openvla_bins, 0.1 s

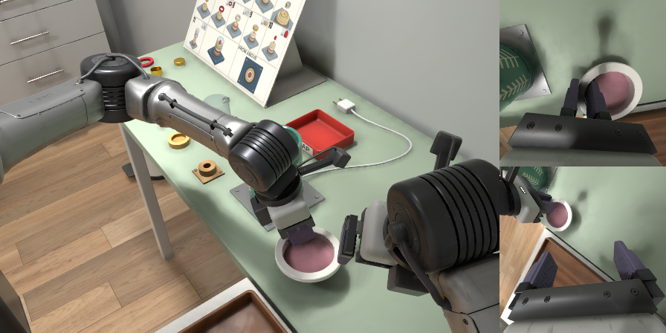R 158 98 526, 3 35 94, 98 19 -10, 94. L 79 100 757, 35 66 66, 22 63 -75, 17. Base. Camera 635, -9 -75 -65

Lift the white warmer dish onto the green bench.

128 128 128 128 128 128 255 128 129 129 127 128 128 0 128 128 128
